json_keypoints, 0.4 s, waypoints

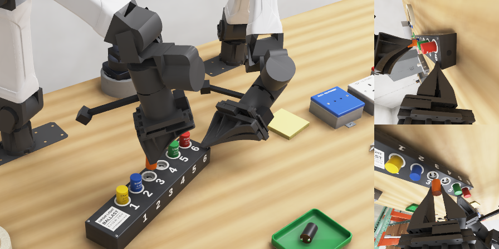R 333 -164 85, 15 24 -96, -86 50 -1, 20. L 331 -30 48, 16 -88 -44, 18 47 -87, 0. Camera 1039 -687 793, -61 53 -59, 63 77 3
{"right": {"points": [315.4, -192.3, 199.9, 350.2, -174.0, 84.8, 315.8, -154.0, 84.5]}, "left": {"points": [311.7, 76.1, 101.4, 332.7, -25.2, 39.7, 329.1, -34.5, 57.0]}}

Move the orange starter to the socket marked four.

{"right": {"points": [311.3, -146.6, 195.7, 338.6, -143.9, 78.0, 312.7, -128.5, 76.2]}, "left": {"points": [311.3, 76.7, 102.0, 332.3, -24.3, 40.0, 328.5, -33.7, 57.2]}}
